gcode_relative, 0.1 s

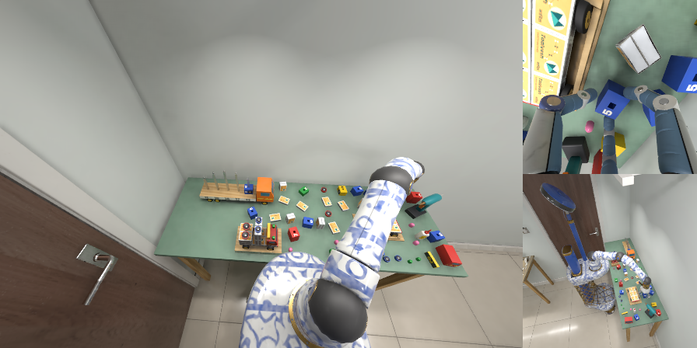R 521 -412 41, 0 -1 -100, 99 -15 1, 46, tips 0 -30 146, 28 15 147, -28 15 147. Base. Camera 18 156 800, 66 4 -75, 6 -100 0

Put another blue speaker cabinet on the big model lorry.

G91 G1 X0.0 Y0.0 Z0.0 A0.0 B0.0 C0.0 S24.7
M100 (thumb) 0.0 2.9 -1.5
M100 (index) -4.8 -1.8 -1.6
M100 (middle) 4.1 -1.8 -1.5
